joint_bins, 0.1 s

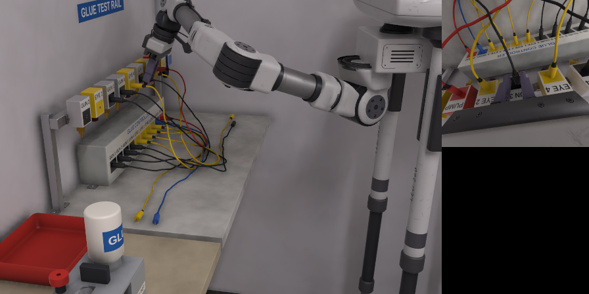R joints -27 108 74 90 -90 -92 -54, 803 -200 223, 38 -7 -92, 19 98 0, 21. Torso joints 574. Base. Camera 588 1285 573, 1 -93 -36, -100 0 -1

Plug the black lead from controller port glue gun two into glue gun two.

127 130 125 130 126 126 127 64 128 128 128 128
